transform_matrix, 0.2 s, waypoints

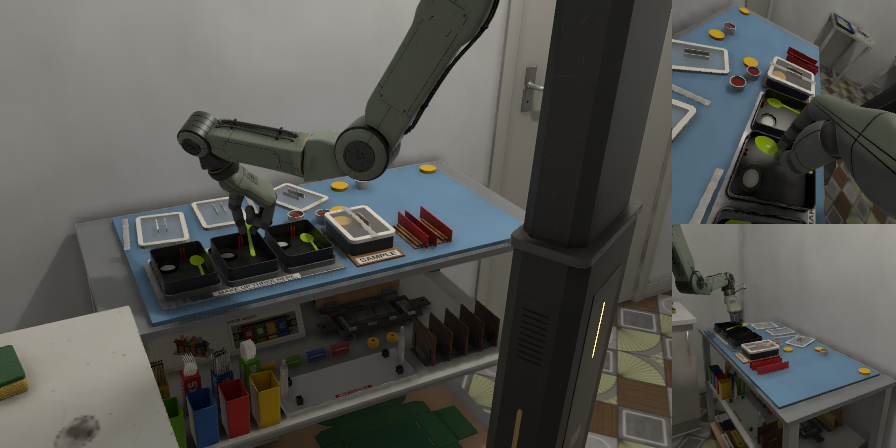R 565 59 921, 22 2 -98, -61 -77 -15, 0, tips 19 46 149, 22 68 151, 8 53 86, -13 48 77. Base. Camera -414 986 1599, 55 -70 -45, -78 -62 1
matrix: 0.759 -0.613 0.217 0.565 -0.632 -0.775 0.021 0.059 0.155 -0.153 -0.976 0.921; gripper: 0.000; thumb: 0.019 0.046 0.149; index: 0.022 0.068 0.151; middle: 0.008 0.053 0.086; ring: -0.013 0.048 0.077
base: 0.000 0.000 0.000

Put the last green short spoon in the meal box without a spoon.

matrix: 0.767 -0.624 0.146 0.565 -0.633 -0.774 0.016 0.060 0.103 -0.105 -0.989 0.909; thumb: 0.019 0.048 0.148; index: 0.022 0.065 0.150; ring: -0.013 0.048 0.078
